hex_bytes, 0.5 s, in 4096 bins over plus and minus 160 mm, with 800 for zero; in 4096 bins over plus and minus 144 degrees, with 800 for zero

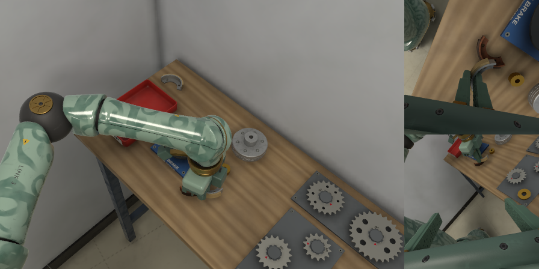R 99 592 55, -35 62 71, 93 29 21, 110. L 26 791 402, 0 100 -2, 45 1 89, 7. Camera 1673, 2 82 58, 100 -3 0

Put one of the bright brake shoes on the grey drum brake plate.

800800800800800800000A68B8B6B48017FB51CFEF
